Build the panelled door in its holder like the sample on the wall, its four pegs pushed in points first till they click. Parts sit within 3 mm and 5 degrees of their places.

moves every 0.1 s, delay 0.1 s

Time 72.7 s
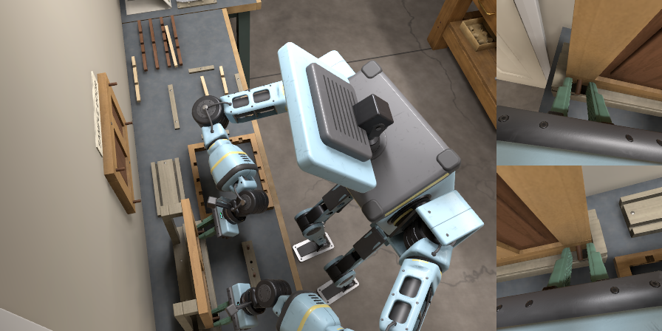C561 R463826372428567483478501598023e470784453 L475826309429568484477500597023e568755276

R512498502503496501500 L502496499499500502500
R519498502508490501500 L510497501500499501500
R519497501513483501503 L517498503502498499500
R515497500517477501500e496481502 L517498506505496498500
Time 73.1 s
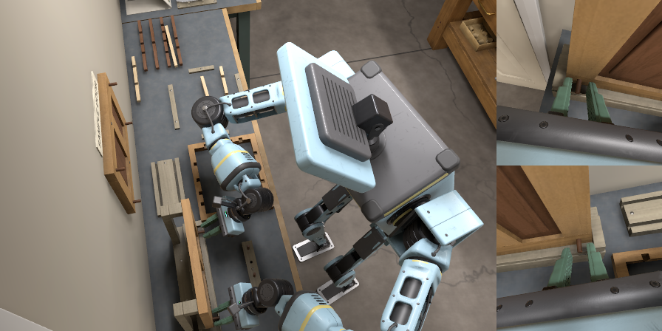C561 R468825373429567480467493594025e470783452 L477825309428567483477500597024e571755274

R511499498520473502500e495477503 L513499508509493496503
R508500498520471502500e496478505 L509501508512489494500
R508501498520470503500e497480506 L508502509513488493500
R508500498520469504500e497479506 L508502510514487493500
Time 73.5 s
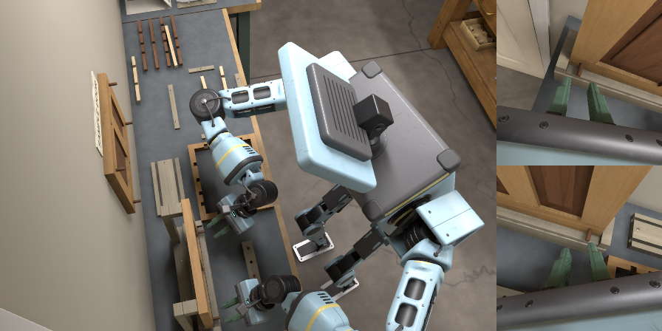C561 R473824373436572472434467567026e468773454 L483824313435574485464487593027e572754274

R509499497519468505500e498480505 L507502510515487493500
R509500497517469505500e499480505 L507503510515487493500
R509500497517469506500 L507502510514487493500
R509500497516468507500 L508502510514487493500
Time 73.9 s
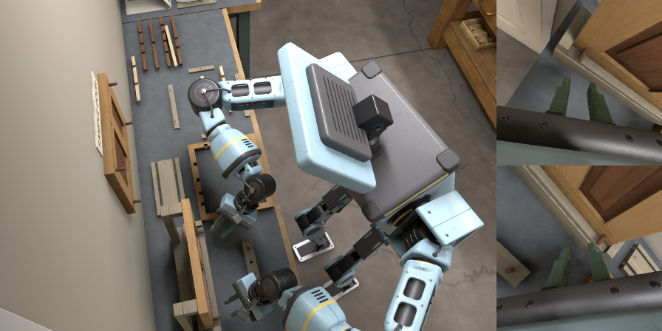C561 R477824371445576464416448518026e467764456 L486825317445583491445473579027e570754274

R509500497515467507500 L508502510515487493500
R509499497514467508500 L508502510515487493500
R510500497514467509500e501480503 L507502510515487494500
R510501497513467510500e502479500 L507501510515487494500
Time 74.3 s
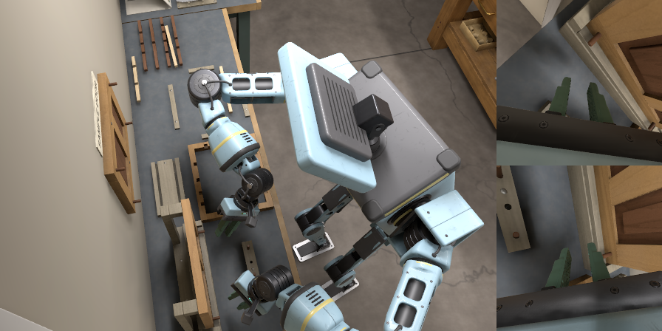C561 R481824370456578456428440466026e468757458 L490826322455589500428464559027e571756274

R509500497512467511500e502481501 L507501510514488493500
R509501497511468511500e502483501 L507501511514488493500e500502500
R509500497510468512500e503481498 L507501511515487493500
R510500496509467514500e503483497 L507501511515487493500
